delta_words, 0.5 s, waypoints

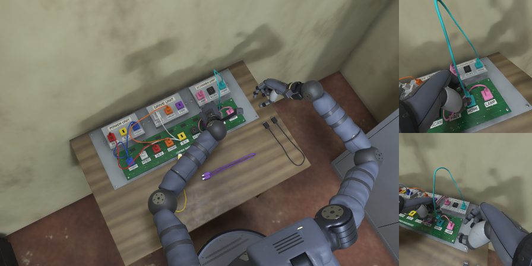R 263 1334 637, -49 83 -26, -47 0 88, 14, tips 15 27 124, 15 67 125, 6 43 74, -10 40 66, -22 39 60. L 116 1419 614, 34 92 21, 51 1 -86, 3, tips 14 -35 124, 16 -60 125, 7 -45 63, -10 -43 56, -22 -42 51. Base. Camera 1489, 2 94 35, 100 -3 0

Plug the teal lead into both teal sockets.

Rt500500500i499500500m500500500r500500500l501500500 L right 1 down 14 ccw 4 close 3t506466483i506535481m500501500r500500500l501500500 B500500500
